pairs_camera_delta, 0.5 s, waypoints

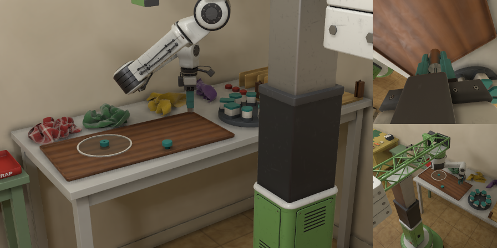R 15 -82 2115, 3 93 36, -5 -36 93, 25. Base. Camera 810, -3 -93 -37

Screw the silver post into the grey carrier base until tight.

position x=+178 y=-52 z=+81 rotation rx=+0.3 ry=-5.4 rz=-2.1 grip=-11 | base forward=+0 left=+0 turn_left=+0.0
